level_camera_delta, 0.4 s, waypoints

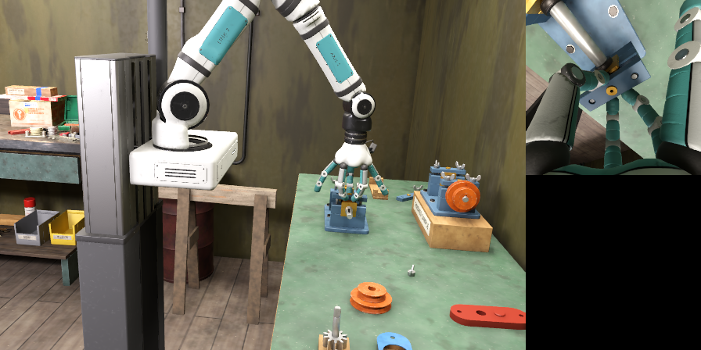R 259 421 1305, 0 100 2, -11 2 -99, 24, tips 0 -22 146, 99 -32 140, 11 15 147, -12 15 146, -89 -29 145. Base. Camera 528, 1 28 96, 100 -4 0

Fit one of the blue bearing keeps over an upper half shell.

R499505500498500498485t500514493i500500500m501490496r499491497l500500500 B500500500
